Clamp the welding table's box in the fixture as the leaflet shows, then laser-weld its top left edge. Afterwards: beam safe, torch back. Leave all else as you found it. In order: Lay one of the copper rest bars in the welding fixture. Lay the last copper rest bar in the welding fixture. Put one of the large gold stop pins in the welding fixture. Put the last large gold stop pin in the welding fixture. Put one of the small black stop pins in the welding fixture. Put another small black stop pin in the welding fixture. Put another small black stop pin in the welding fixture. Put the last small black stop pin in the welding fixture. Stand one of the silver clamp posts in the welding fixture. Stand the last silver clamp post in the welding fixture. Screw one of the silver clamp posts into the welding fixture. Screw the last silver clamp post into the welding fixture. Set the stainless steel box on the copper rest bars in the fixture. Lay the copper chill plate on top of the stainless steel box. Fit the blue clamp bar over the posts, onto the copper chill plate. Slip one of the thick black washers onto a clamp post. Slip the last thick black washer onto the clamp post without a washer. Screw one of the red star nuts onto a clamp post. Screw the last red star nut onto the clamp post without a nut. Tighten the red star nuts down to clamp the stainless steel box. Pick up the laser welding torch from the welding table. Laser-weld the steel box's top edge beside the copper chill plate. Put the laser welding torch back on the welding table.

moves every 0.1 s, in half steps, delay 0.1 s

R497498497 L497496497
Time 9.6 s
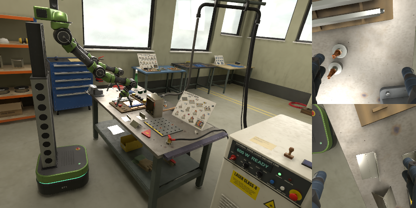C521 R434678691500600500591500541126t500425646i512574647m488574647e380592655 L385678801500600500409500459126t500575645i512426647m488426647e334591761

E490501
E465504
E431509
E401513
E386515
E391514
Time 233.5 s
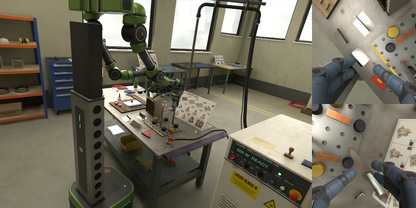C521 R558661666508595529526470592026t500478645i512521646m488521646e503577604 L500641670471596505594529482030t500524646i512477647m488477647e417590643

R503498499500358500500
R504498500499358497500
R504498502499358497500
R501498503499358497500
R500496504499358497500
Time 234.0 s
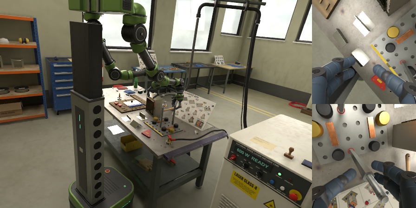C521 R558661666479595522435470569026t500478645i512521646m488521646e504576604 L500641670471596505594529482030t500524646i512477647m488477647e417590643

R500496504501358498500
R500496504501358498500
R500498504501358498500
R497498505501358498500
R497498505501366498500
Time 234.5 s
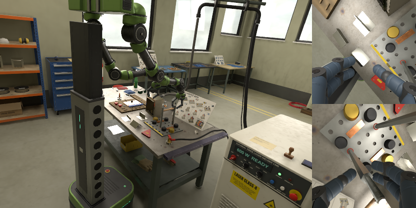C521 R558661667470595493407470479026t500478645i512521646m488521646e504576605 L500641670471596505594529482030t500524646i512477647m488477647e417590643

R498496504501404498500
hold
hold
hold
R496498498
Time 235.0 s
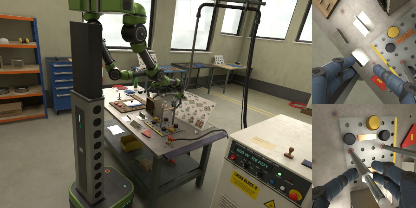C521 R559661667476596482424470443026t500478645i512521646m488521646e504576605 L500641670471596505594529482030t500524646i512477647m488477647e417590643

hold
Rt500504500i500495500m500496500
hold
R496498498500502500500t500504500i500495500m500495500
Rt500504500i500495500m500495500
R496498498500504500500t500504500i500495500m500495500
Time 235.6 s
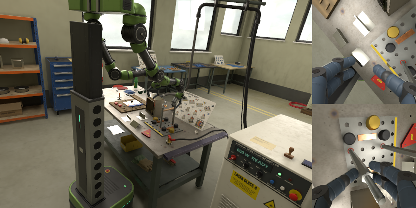C521 R559661667476596483423470443016t500483645i512515647m488516646e504576605 L500641670471596505594529482030t500524646i512477647m488477647e417590643

Rt500504500i500495500m500495500
R496496498500506500500t500499500i500495500m500498500
R497498496500512500500i500495500m500501500
R497498496500540500500i500495500m500501500
R499498493500580500500t500507498i500496498m500494498
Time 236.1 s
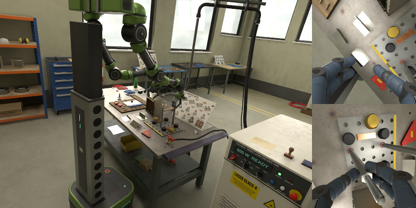C521 R558661667475595485419470450012t500483646i512509647m488515647e504576605 L500641670471596505594529482030t500524646i512477647m488477647e417590643

R499498493500616500500t500517493i500489494m500486495
R499498493500634500500t500517493m500486495
R498496492498640499500t500518491i500489494m500487494
R496496491498642499500t500520491i500487494m500484493
R493496492498642499500t500522488i500485492m500481491
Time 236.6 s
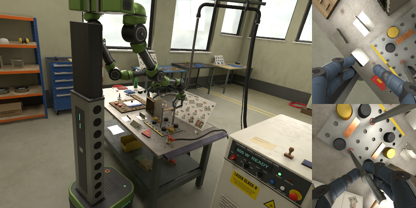C521 R558661666472595511411470534006t500486644i512506645m488512646e503576604 L500641670471596505594529482030t500524646i512477647m488477647e417590643

R493496492498642499500t500525487i500482491m500479490
R492496493498642499500t500527484i500480489m500477488
R492494493497642501500t500528483i500479488m500475487
R491494495499642502500t500528484
R490494497499642502500t500527484
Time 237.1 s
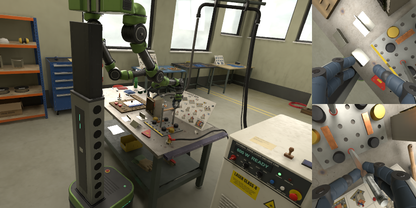C521 R558662666495595529484470594004t500488643i512506645m488512646e503577604 L500641670471596505594529482030t500524646i512477647m488477647e417590643

R492494498500642500500
R492494498500642500500
R493494501499642502500
R493494501501642503500
R495494502501642503500
